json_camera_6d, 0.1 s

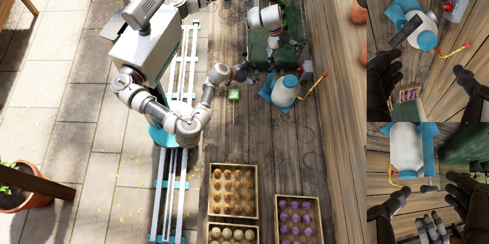R 356 -242 1320, 83 -8 54, -35 -84 41, 57, tips 0 -38 145, 23 38 147, 0 37 147, -23 37 147. L 472 -308 1231, 47 55 69, 88 -26 -40, 86, tips 0 53 145, 23 -51 146, 0 -51 147, -23 -52 146. Base. Camera 2253, -11 -40 -91
{"right": {"position": [0.356, -0.242, 1.320], "rotation": [-0.424, 0.535, 0.731, -0.352, -0.841, 0.412], "gripper": 0.057, "thumb": [0.000, -0.038, 0.145], "index": [0.023, 0.038, 0.147], "middle": [0.000, 0.037, 0.147], "ring": [-0.023, 0.037, 0.147]}, "left": {"position": [0.472, -0.308, 1.231], "rotation": [0.041, -0.797, 0.602, 0.880, -0.257, -0.400], "gripper": 0.086, "thumb": [0.000, 0.053, 0.145], "index": [0.023, -0.051, 0.146], "middle": [0.000, -0.051, 0.147], "ring": [-0.023, -0.052, 0.146]}, "base": [0.000, 0.000, 0.000]}

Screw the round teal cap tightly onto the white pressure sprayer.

{"done": true}
